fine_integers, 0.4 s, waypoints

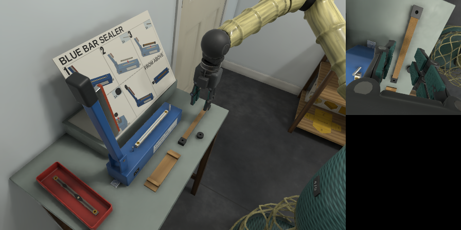R 612 -171 104, 1 1 -100, -99 11 0, 40. Camera 503 452 657, 23 -66 -72, -91 -40 8
61155,-17065,10402,-20862,23327,77,4006

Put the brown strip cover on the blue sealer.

60356,-18265,7167,-20932,23413,97,4007
